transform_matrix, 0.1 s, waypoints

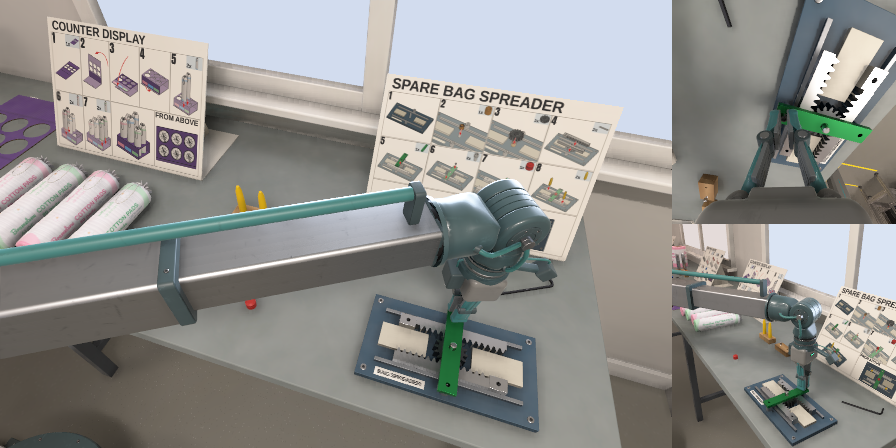R 533 -836 57, 0 0 -100, -95 -32 0, 8. Base. Camera 178 -721 617, 64 18 -75, 29 -96 2
matrix: 0.323 -0.946 0.000 0.533 -0.946 -0.323 -0.001 -0.836 0.001 0.001 -1.000 0.057; gripper: 0.008
base: 0.000 0.000 0.000

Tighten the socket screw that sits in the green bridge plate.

matrix: -0.331 -0.944 -0.001 0.533 -0.944 0.331 0.000 -0.836 0.001 0.001 -1.000 0.056; gripper: 0.000
